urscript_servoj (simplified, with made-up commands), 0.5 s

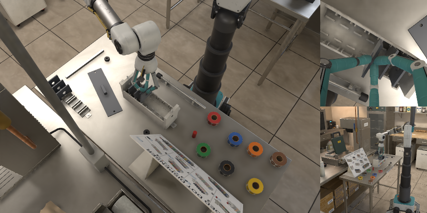R joints 60 53 -78 116 -115 85 -17, 409 -169 128, 7 -1 -100, -20 -98 -1, 1, tips 0 -10 199, 4 4 199, -5 4 199. Torso joints 537. Base. Camera 871 145 998, -43 -23 -88, -49 87 1
servoj([1.0553, 0.9228, -1.3607, 2.0165, -2.0066, 1.4921, -0.2981])
rq_move(253)
set_thumb([0.000, -0.010, 0.199])
set_index([0.004, 0.004, 0.199])
set_middle([-0.005, 0.004, 0.199])
set_torso([0.537])
set_base([0.000, 0.000, 0.0000])

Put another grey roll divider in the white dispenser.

servoj([1.0391, 0.9380, -1.3473, 1.9555, -1.9238, 1.4616, -0.3647])
rq_move(255)
set_thumb([0.000, -0.001, 0.197])
set_index([-0.005, -0.002, 0.195])
set_middle([0.004, -0.003, 0.195])
